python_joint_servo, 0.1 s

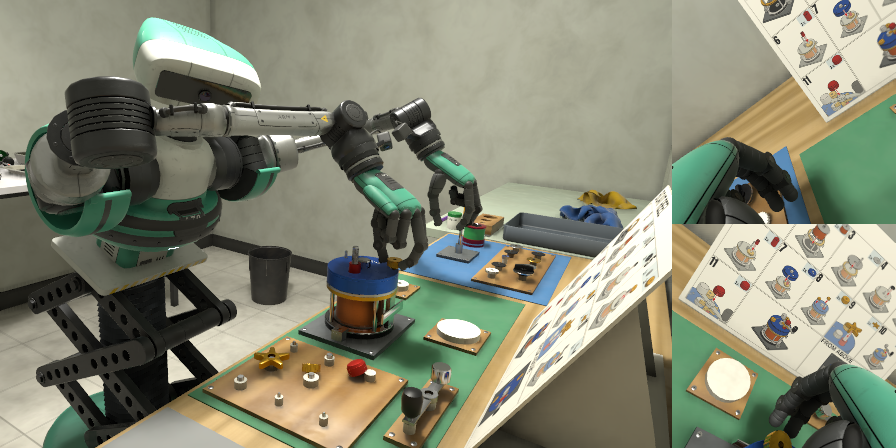R joints 137 23 -100 93 76 -79 77, 633 -9 119, 1 -1 -100, 100 -9 1, 24, tips 15 27 124, 24 67 125, 6 66 125, -10 41 62, -22 40 55. L joints 139 58 -100 103 77 -75 52, 636 235 132, 0 0 -100, -100 -9 0, 29, tips 15 -24 124, 24 -69 125, 6 -69 125, -10 -40 66, -22 -40 59. Torso joints 68. Base. Camera 923 -683 356, -49 83 -25, 85 52 5
right.servo_j([2.400, 0.395, -1.744, 1.619, 1.329, -1.386, 1.343])
right.gripper.move(0.024)
right.move_thumb(0.015, 0.027, 0.124)
right.move_index(0.024, 0.067, 0.125)
right.move_middle(0.006, 0.066, 0.125)
right.move_ring(-0.010, 0.041, 0.062)
right.move_little(-0.022, 0.040, 0.055)
left.servo_j([2.418, 1.008, -1.739, 1.806, 1.346, -1.309, 0.914])
left.gripper.move(0.029)
left.move_thumb(0.015, -0.024, 0.124)
left.move_index(0.024, -0.069, 0.125)
left.move_middle(0.006, -0.069, 0.125)
left.move_ring(-0.010, -0.040, 0.066)
left.move_little(-0.022, -0.040, 0.059)
torso.move(0.068)
base.move(0.000, 0.000, 0.000)

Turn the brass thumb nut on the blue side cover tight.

right.servo_j([2.339, 0.516, -1.685, 1.648, 1.418, -1.172, 0.854])
right.move_thumb(0.014, 0.027, 0.124)
right.move_index(0.025, 0.067, 0.125)
right.move_ring(-0.010, 0.041, 0.064)
right.move_little(-0.022, 0.040, 0.058)
left.servo_j([2.417, 1.007, -1.740, 1.805, 1.345, -1.309, 0.914])
left.move_thumb(0.015, -0.024, 0.125)
left.move_middle(0.006, -0.069, 0.126)
left.move_little(-0.021, -0.039, 0.058)
